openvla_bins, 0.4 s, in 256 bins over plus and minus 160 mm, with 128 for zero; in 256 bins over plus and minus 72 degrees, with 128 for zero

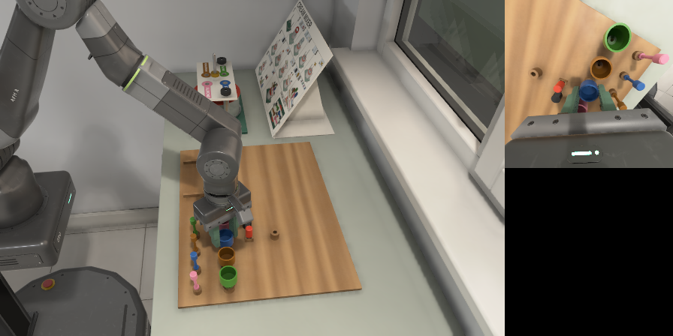R -60 147 911, 0 75 66, -80 40 -45, 35. Base. Camera 773, 0 -75 -66

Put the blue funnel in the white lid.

128 83 104 128 128 128 70 128 128 128
